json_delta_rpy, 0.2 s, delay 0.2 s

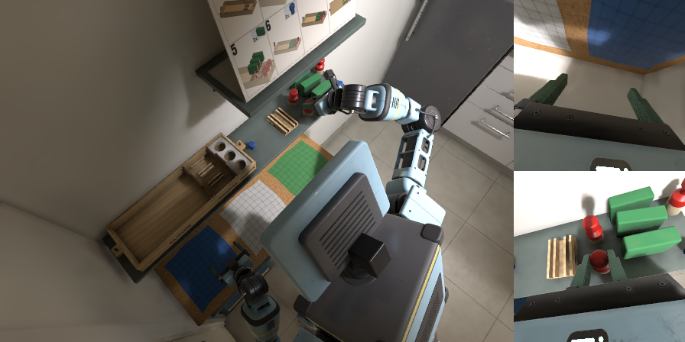R 495 -453 1134, 70 -15 -70, -21 -98 0, 30. L 501 140 856, 80 -17 -57, 20 98 -1, 110. Base. Camera 253 212 1978, 27 -35 -90, -84 -54 -4

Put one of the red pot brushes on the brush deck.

{"right": {"position": {"x": 8.2, "y": 19.4, "z": 18.9}, "rotation": {"roll": -0.3, "pitch": 0.4, "yaw": -0.5}, "grip": 0.22}}
